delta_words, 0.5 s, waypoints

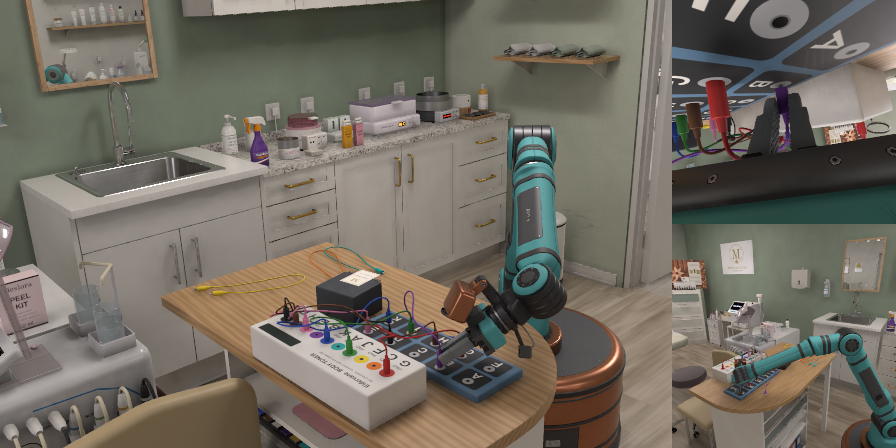R 178 694 1210, -82 58 0, -1 -1 -100, 12. Base. Camera 740, -2 32 95, 100 6 0

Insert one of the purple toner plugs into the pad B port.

R left 2 down 4 tipright 2 open 15 B500500500
